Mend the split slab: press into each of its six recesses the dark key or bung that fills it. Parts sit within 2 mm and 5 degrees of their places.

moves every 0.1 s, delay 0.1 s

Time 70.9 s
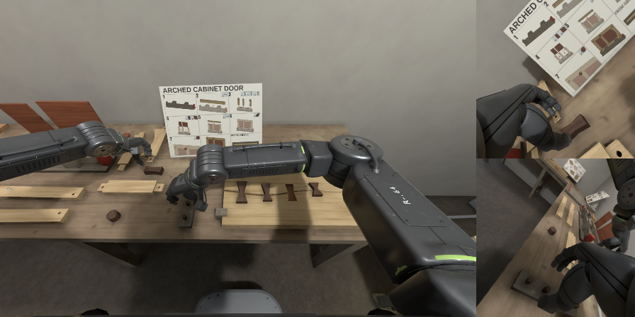C548 R461615310500600500402500518049t513509605i520570605m506571606r492534556l482533550e561570308 L416615354500600500496500400037t513486605i520436606m505436605r492466555l482467550e380547269 E500548

B501552499
B501556499
B500559499
B500559499
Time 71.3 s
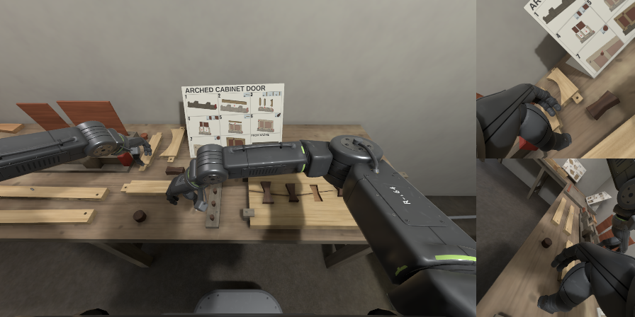C548 R461615310500600500402500518049t513509605i520570605m506571606r492534556l482533550e562570307 L416615354500600500496500400037t513486605i520436606m505436605r492466555l482467550e381547269 E500548

B500558499
B501556499
B501552499
B500546499
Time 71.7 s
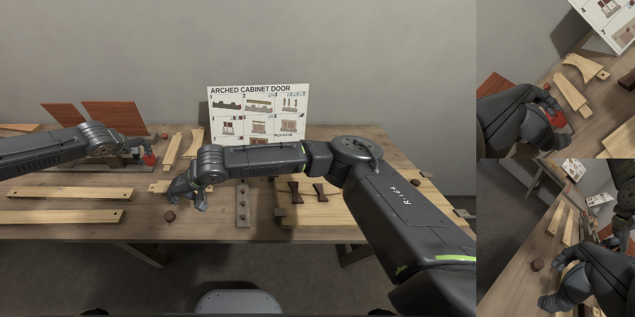C548 R462615310500600500402500518049t513509605i520570605m506571606r492534556l482533550e563570308 L417615354500600500496500400037t513486605i520436606m505436605r492466555l482467550e382547269 E500548

B500539499
B500531500
B500522500
B500513500
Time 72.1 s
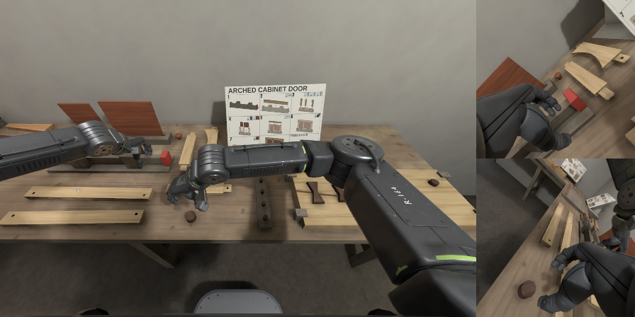C548 R462615310500600500402500518049t513509605i520570605m506571606r492534556l482533550e562570308 L417615354500600500496500400037t513486605i520436606m505436605r492466555l482467550e381547269 E500548

hold
hold
hold
L500499499
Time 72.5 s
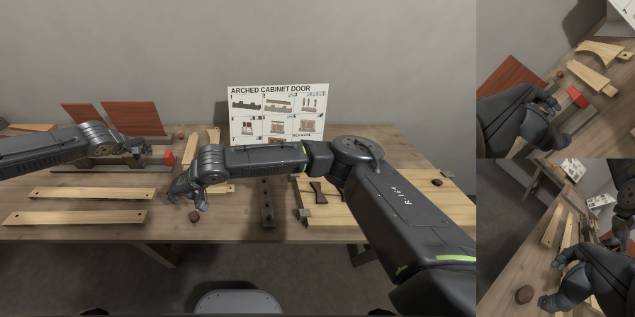C548 R462615310500600500402500518049t513509605i520570605m506571606r492534556l482533550e560570308 L417615354500600500495500400037t513486605i520436606m505436605r492466555l482467550e378547269 E500548

hold
hold
hold
hold
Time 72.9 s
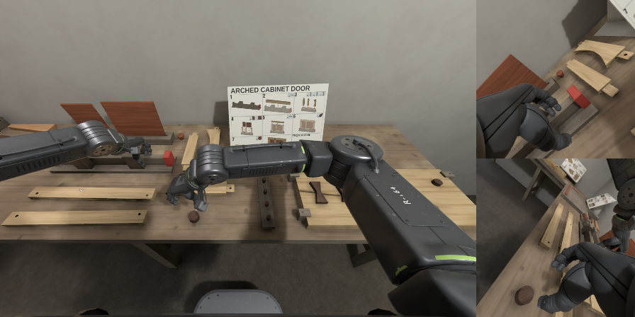C548 R462615310500600500402500518049t513509605i520570605m506571606r492534556l482533550e560570308 L417615354500600500496500400037t513486605i520436606m505436605r492466555l482467550e379547269 E500548

hold
hold
hold
R501509499
R502520500
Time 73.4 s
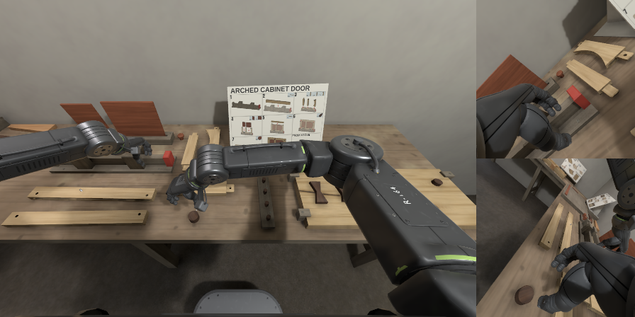C548 R462615310500600500402500518049t513509605i520570605m506571606r492534556l482533550e560570308 L417615354500600500496500400037t513486605i520436606m505436605r492466555l482467550e379547269 E500548

R502533500
R503540500
R502542499
R502540499
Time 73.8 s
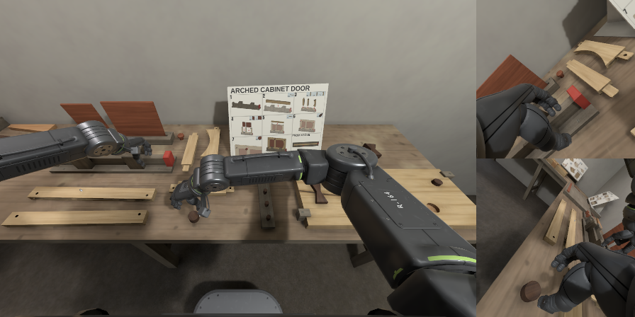C548 R462626310500600500402500518049t513509605i520570605m506571606r492534556l482533550e560576306 L417615354500600500496500400037t513486605i520436606m505436605r492466555l482467550e378547269 E500548

R501532499
R501524499
R501513499
hold
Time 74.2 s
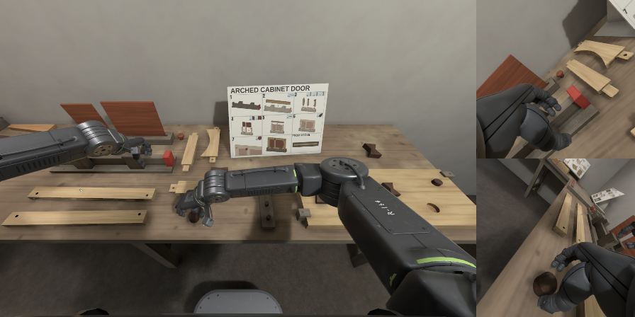C548 R462638310500600500402500518049t513509605i520570605m506571606r492534556l482533550e559583303 L417615354500600500496500400037t513486605i520436606m505436605r492466555l482467550e378547269 E500548

hold
hold
R501500499t500502500i500498500m500497500
Rt500505500i500495500m500495500
Rm500495500
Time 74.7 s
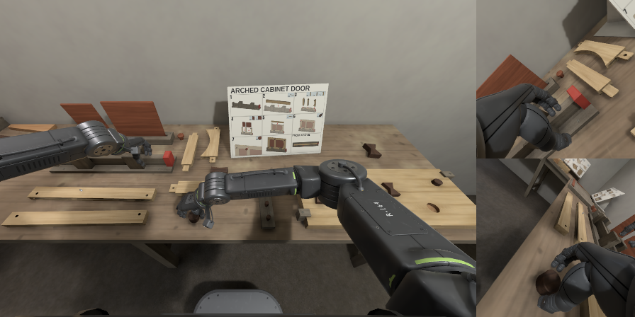C548 R462640310500600500402500518047t513509605i520569605m506569606r492534556l482533550e559584303 L417615354500600500496500400037t513486605i520436606m505436605r492466555l482467550e379547269 E500548

Rt500504500i500495500m500494500
Rt500504500i500495500m500494500
Rt500504500i500495500m500494500
Rt500504500i500494500m500494500
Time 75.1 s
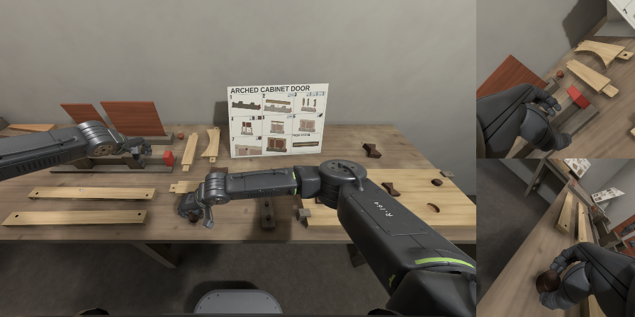C548 R462640310500600500402500518035t513515605i520562606m506562606r492534556l482533550e559584303 L417615354500600500496500400037t513486605i520436606m505436605r492466555l482467550e378547269 E500548

Rt500504500i500494500m500494500
Rt500500499i500494500m500499499
Rt500504499i500498499m499498498 L503499499
R501498499t501510498i500498499m499496498r500500498l500500498 L513499500
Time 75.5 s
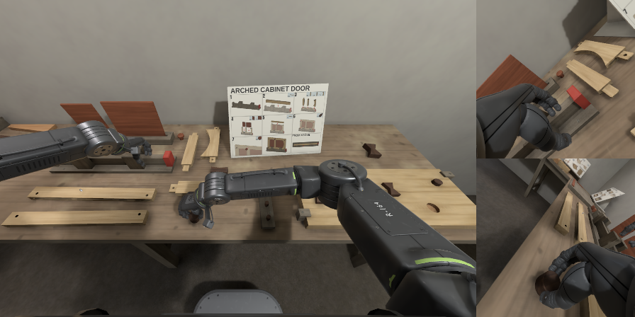C548 R462640310500600500402500518031t513514605i520557606m506559606r492534556l482533550e559584303 L417615354500600500496500400037t513486605i520436606m505436605r492466555l482467550e379547269 E500548

R501494499t501512498l501500498 L526499501
R501482499i499497499r500500497e500488505 L541499503
R502470500t500509499i499496499l501501498 L552498504
R506456500500501500500t500508499m500495499r500500498 L559498504
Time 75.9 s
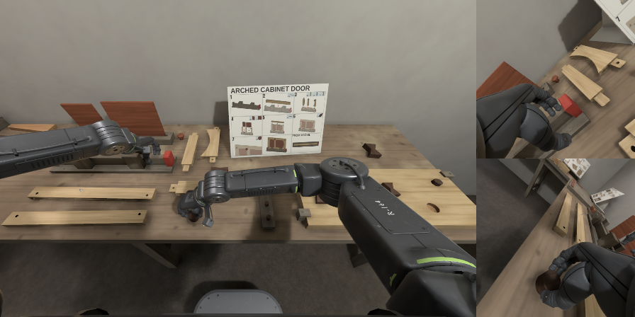C548 R462636310500600500402500518029t513517604i520559605m505559605r492534553l483533548e559582304 L427615355500600500496500400037t513486605i520436606m505436605r492466555l482467550e381546273 E500548

R513448500500503500500r500500498l500500498 L561499504e529495537
R528451500500504500500 L562501504e534495539
R543460502500505500500r500500498l500500498 L562503504
R555475503500505500500 L562507504
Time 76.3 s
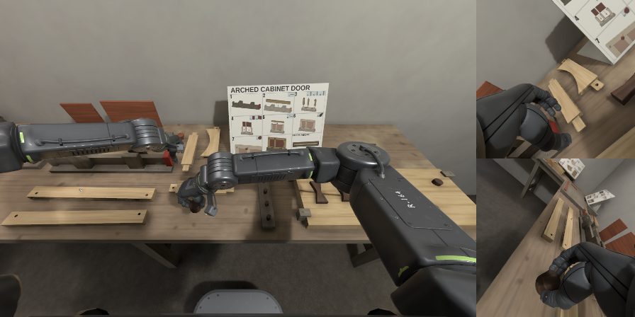C548 R469619311500600500402500522029t513517604i520559605m505559606r492534551l482533546e565573306 L449615356500600500496500400037t513486605i520436606m505436605r492466555l482467550e391544286 E500548

R561487503500505500500r500500498l500501498 L561511504
R564495503499505499500e560490478 L557514504e543510532
R565499503499505499500e559489472 L552516503e543510526
R565500503499504499500r500501499l500501499 L542514502
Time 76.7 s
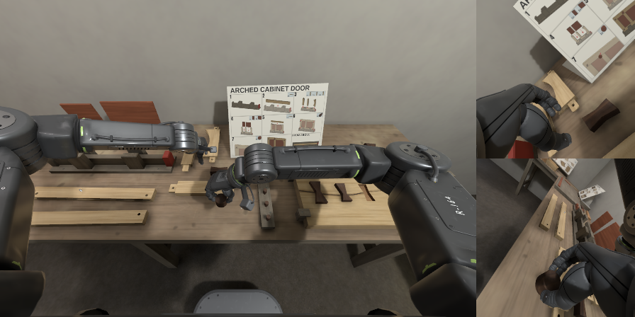C548 R490614312500600500404500528029t513517604i520559605m505559606r492534549l482534544e584568301 L470620358500600500496500400037t513486605i520436606m505436605r492466555l482467550e405547299 E500548

R565501503500504499500 L531511501
R565500503500505500500 L517506501
R565500503500505499500
R564500503500505499500r499501499 L501500499
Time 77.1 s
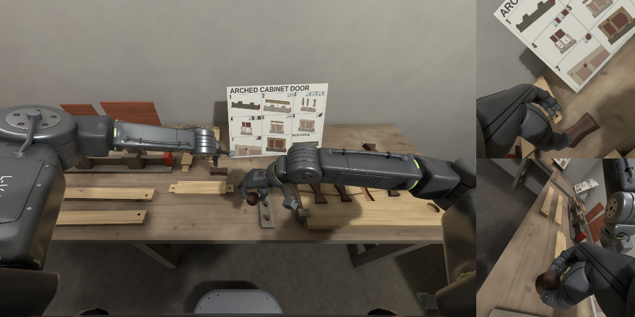C548 R513614313499600500406499534029t513517604i520559605m505559606r492535548l482535543e605565287 L480624359500600500496500400037t513486605i520436606m505436605r492466555l482467550e415550304 E500548

R564501503499505499500
R565501503499505500500
R565500504500505499500
R565500504500505499500
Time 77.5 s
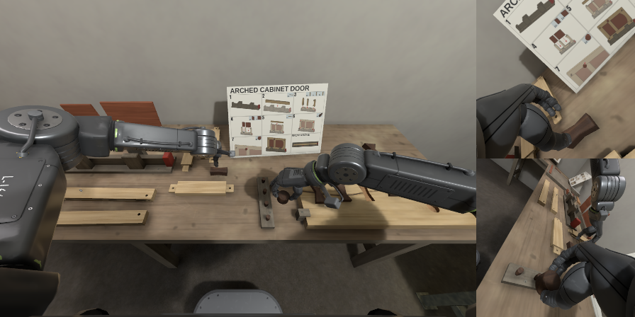C548 R537614314499600500408500540029t513517604i520559605m505559606r491535548l482535543e619562268 L480624359500600500496500400037t513486605i520436606m505436605r492466555l482467550e416550305 E500548

R564500503500505499500
R564500503500505499500
R563499504500505499500
R561499503500505499500
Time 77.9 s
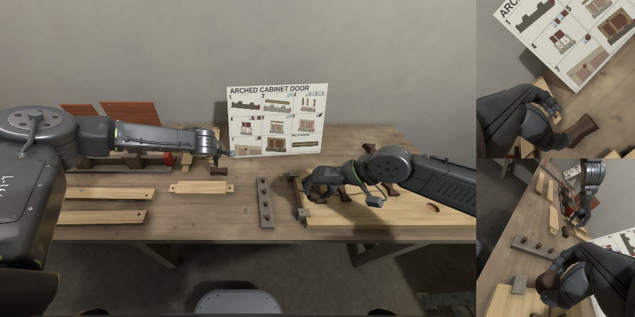C548 R561614316500600500411500545029t513517604i520559605m505559606r491535548l482535543e626558251 L480624359500600500496500400037t513486605i520436606m505436605r492466555l482467550e416550305 E500548

R556500503500505500500
R546499502500504500500t499508499
R535499501
R520499500500501499500
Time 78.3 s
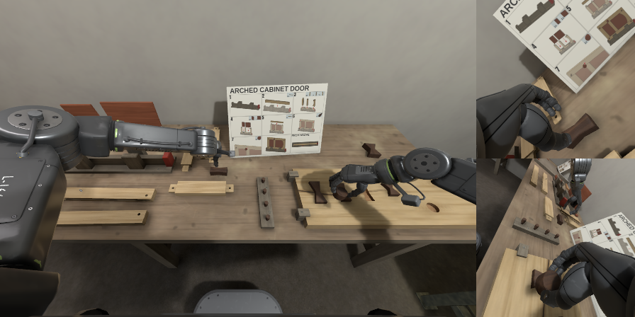C548 R580614317499600500414499550029t512516604i520558605m505559606r491535548l482535543e628555240 L480624359500600500496500400037t513486605i520436606m505436605r492466555l482467550e415550305 E500548

R508499500500501499500
hold
hold
hold
hold
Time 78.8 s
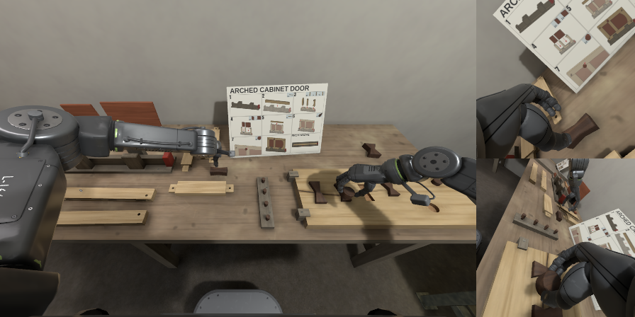C548 R584614317500600500414500551029t512516605i520558605m505559606r491535548l482535543e628554239 L480624359500600500496500400037t513486605i520436606m505436605r492466555l482467550e416550305 E500548

R498499499 L499499499
R497499499 L497499499
R496499499
hold
hold
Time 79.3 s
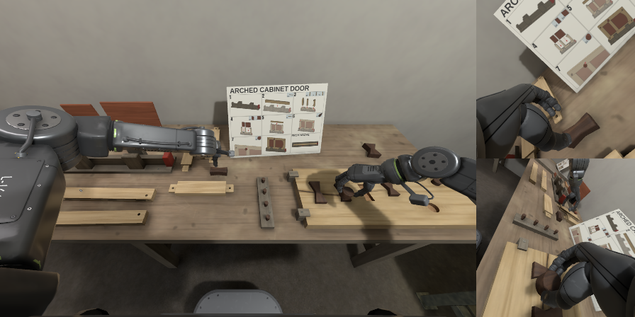C548 R583614317500600500414500551029t512516605i520558605m505559606r491535548l482535543e628554239 L480624359500600500496500400037t513486605i520436606m505436605r492466555l482467550e415550305 E500548

hold
L500510500
L500520501
L500531501500501500500
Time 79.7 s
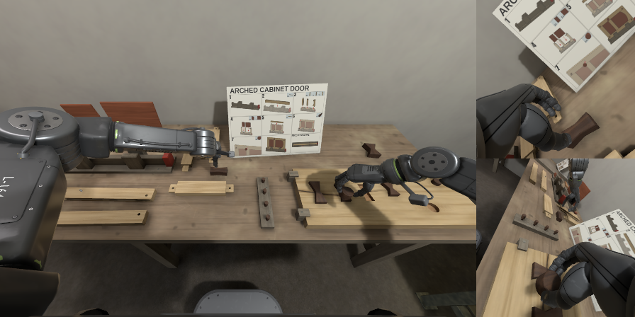C548 R583614317500600500414500551029t512516605i520558605m505559606r491535548l482535543e628554239 L480626359500600500496500400037t513486605i520436606m505436605r492466555l482467550e415551305 E500548

L499534501e508520503
L499531499e509517503
L499523498
L499512499
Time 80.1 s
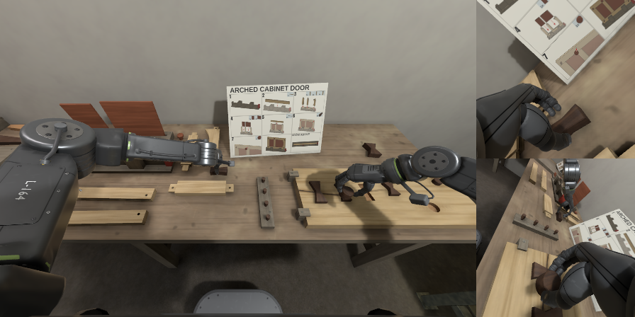C548 R583614317500600500414500551029t512516605i520558605m505559606r491535548l482535543e628554239 L480637360500600500495500400037t513486605i520436606m505436605r492466555l482467550e418557306 E500548

Rt501509498i499496499
hold
hold
hold
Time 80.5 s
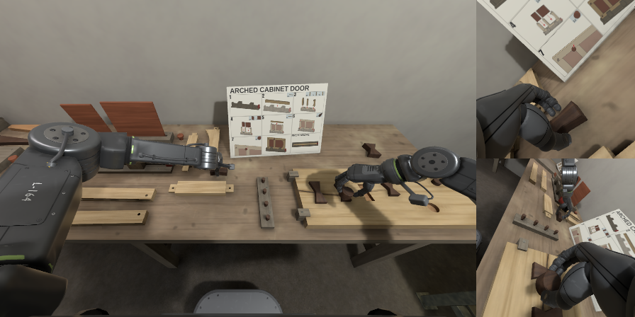C548 R583614317500600500414500551029t512517604i519558605m505559606r491535548l482535543e628554239 L480640360500600500495500400037t513486605i520436606m505436605r492466555l482467550e419559306 E500548

R499500499 L499500499t500497500i500504500m500503500
L499501499t500494500i500506500m500505500
R499500500 Li500506500m500505500
Lt500495500i500506500m500505500
Lt500495500i500507500m500505500
